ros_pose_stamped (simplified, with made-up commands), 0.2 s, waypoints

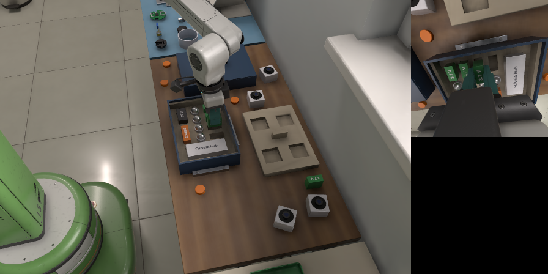R 572 -16 65, 7 0 -100, -4 -100 0, 19. Base. Camera 404 -672 832, 13 61 -78, 97 -24 -2
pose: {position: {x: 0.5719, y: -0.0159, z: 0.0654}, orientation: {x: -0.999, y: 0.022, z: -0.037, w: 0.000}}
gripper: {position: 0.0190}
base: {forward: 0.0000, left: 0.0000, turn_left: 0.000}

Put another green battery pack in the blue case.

pose: {position: {x: 0.5720, y: -0.0158, z: 0.0611}, orientation: {x: -0.999, y: 0.023, z: -0.037, w: 0.000}}
gripper: {position: 0.0000}
